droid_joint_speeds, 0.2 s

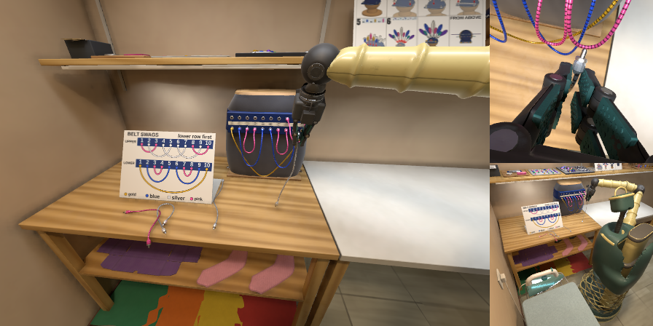R joints 153 52 54 114 -72 -83 72, 656 -284 1096, 39 -9 -92, -34 -94 -5, 11. Torso joints 414. Head -9 28. Camera 140 -15 1290, 87 -14 -47, -16 -99 0

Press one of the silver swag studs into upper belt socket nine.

[-0.12, -0.05, 0.02, -0.37, -0.20, 0.06, -0.71, 1.00, -0.006, 0.00, 0.00]
